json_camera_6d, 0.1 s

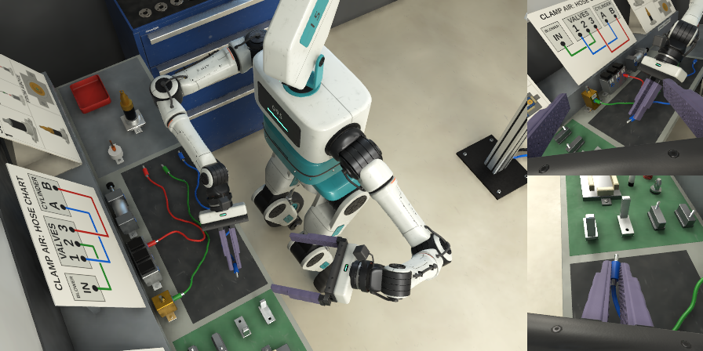R -81 249 1467, 20 96 17, -97 22 -6, 11. L 54 206 1238, -89 -8 45, 34 -79 52, 128. Base. Camera 1463, -2 -51 -86
{"right": {"position": [-0.081, 0.249, 1.467], "rotation": [0.096, 0.149, -0.984, -0.974, 0.217, -0.062], "gripper": 0.011}, "left": {"position": [0.054, 0.206, 1.238], "rotation": [-0.312, -0.613, -0.726, 0.336, -0.786, 0.519], "gripper": 0.128}, "base": [0.000, 0.000, 0.000]}

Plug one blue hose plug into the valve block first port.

{"right": {"position": [-0.105, 0.244, 1.465], "rotation": [-0.024, 0.154, -0.988, -0.994, 0.097, 0.040], "gripper": 0.000}, "left": {"position": [0.054, 0.205, 1.238], "rotation": [-0.312, -0.614, -0.725, 0.336, -0.785, 0.520], "gripper": 0.128}, "base": [0.000, 0.000, 0.000]}
